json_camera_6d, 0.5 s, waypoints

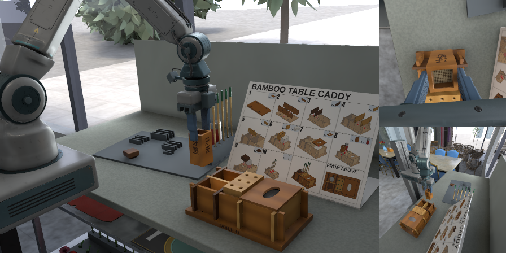R 27 17 1034, 7 94 32, 62 -30 72, 43. Base. Camera 1345, -7 -95 -32
{"arm": {"position": [0.027, 0.017, 1.034], "rotation": [-0.779, -0.148, 0.609, 0.622, -0.298, 0.724], "gripper": 0.043}, "base": [0.000, 0.000, 0.000]}

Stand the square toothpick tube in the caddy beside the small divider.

{"arm": {"position": [0.056, 0.051, 0.971], "rotation": [-0.756, -0.158, 0.635, 0.650, -0.285, 0.704], "gripper": 0.033}, "base": [0.000, 0.000, 0.001]}
